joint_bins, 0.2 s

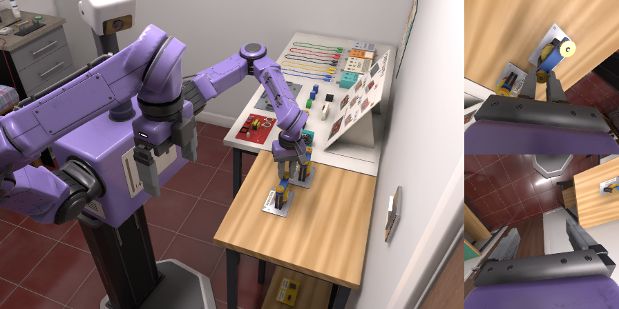R joints 162 36 61 85 27 -152 109, 377 -194 491, 0 0 -100, 0 100 0, 94. L joints 129 76 50 126 -53 -101 -155, 402 301 105, 0 0 -100, -79 -61 0, 24. Torso joints 740. Base. Camera 729 -564 941, -40 66 -64, 85 52 0

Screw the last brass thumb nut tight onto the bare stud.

128 128 128 128 128 128 128 255 128 128 128 128 128 128 128 104 128 128 128 128
